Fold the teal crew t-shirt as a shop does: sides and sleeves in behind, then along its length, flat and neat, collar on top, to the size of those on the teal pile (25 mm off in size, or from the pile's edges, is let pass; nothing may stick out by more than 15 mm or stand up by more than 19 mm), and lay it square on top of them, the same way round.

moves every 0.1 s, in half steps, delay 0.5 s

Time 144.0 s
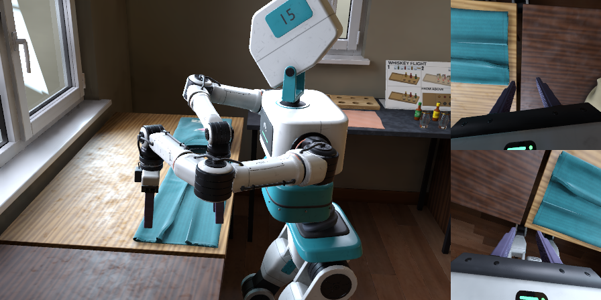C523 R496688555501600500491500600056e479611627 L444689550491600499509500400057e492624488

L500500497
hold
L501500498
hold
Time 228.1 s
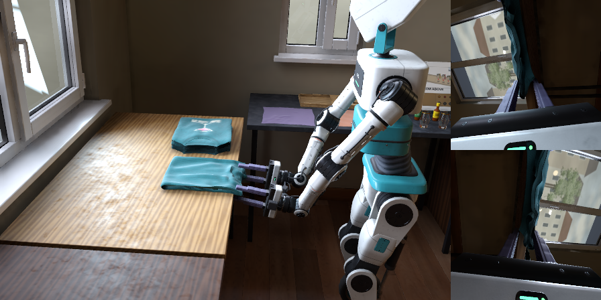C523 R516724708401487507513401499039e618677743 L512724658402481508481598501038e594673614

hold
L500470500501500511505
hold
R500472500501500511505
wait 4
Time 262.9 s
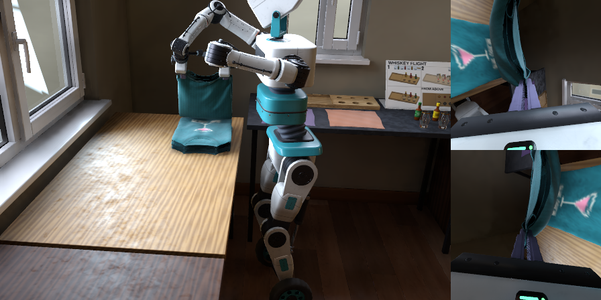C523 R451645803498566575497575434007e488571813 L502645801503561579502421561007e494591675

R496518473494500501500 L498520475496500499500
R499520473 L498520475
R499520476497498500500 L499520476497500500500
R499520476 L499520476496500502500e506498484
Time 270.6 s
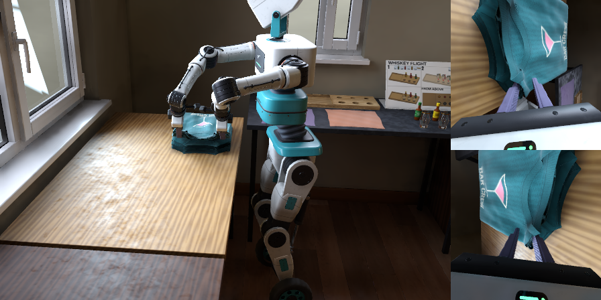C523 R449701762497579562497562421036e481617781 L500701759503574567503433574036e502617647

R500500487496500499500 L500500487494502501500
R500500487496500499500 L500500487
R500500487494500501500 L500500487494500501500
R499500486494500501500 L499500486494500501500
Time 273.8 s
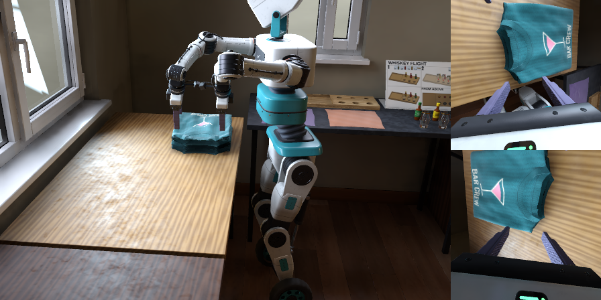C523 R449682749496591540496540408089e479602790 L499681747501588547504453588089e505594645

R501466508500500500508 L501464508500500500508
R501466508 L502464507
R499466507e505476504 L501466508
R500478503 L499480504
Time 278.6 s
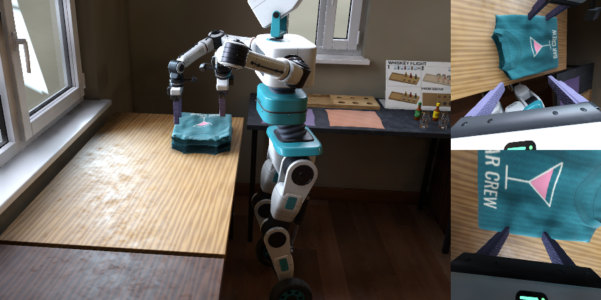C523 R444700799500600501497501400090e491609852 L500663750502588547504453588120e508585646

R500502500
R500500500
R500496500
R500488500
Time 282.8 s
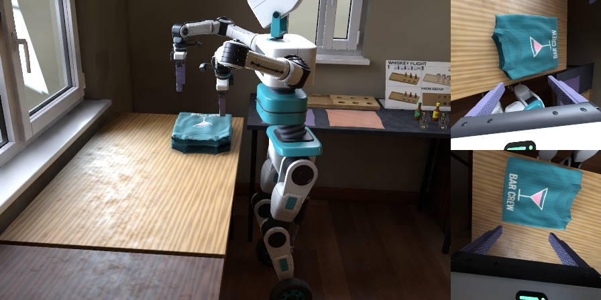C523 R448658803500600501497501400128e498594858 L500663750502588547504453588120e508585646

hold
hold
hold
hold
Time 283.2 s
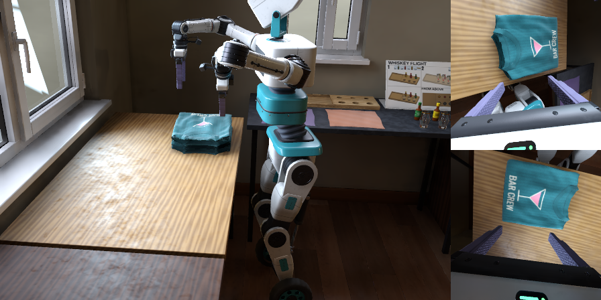C523 R449655802500600501497501400128e498593858 L500663750502588547504453588120e508585646

hold
hold
hold
hold
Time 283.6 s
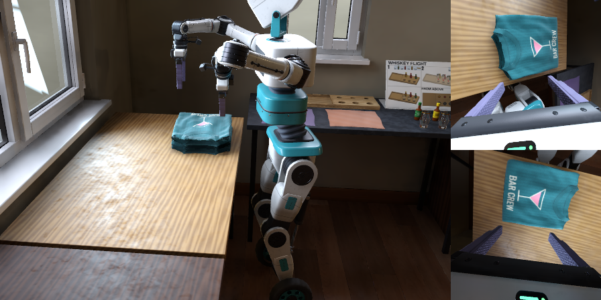C523 R449655802500600501497501400128e498593858 L500663750502588547504453588120e508585646

hold
hold
hold
hold
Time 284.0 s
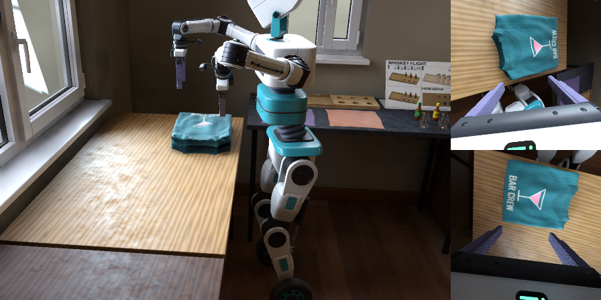C523 R449655802500600501497501400128e498593858 L500663750502588547504453588120e508585646

done
